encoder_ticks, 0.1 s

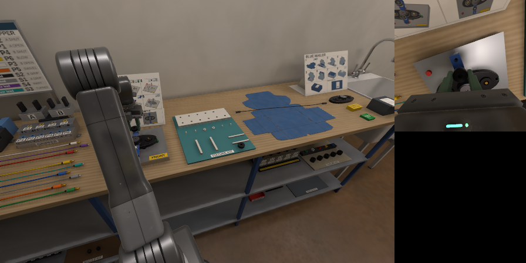R joints -1 46 64 0 70 24, 659 -58 91, 0 0 -100, -40 -92 0, 35. Torso joints 454. Camera -91 -38 627, 69 -35 -63, -45 -89 0
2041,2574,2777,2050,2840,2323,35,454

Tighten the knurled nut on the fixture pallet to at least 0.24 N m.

2041,2574,2778,2050,2840,2640,24,454
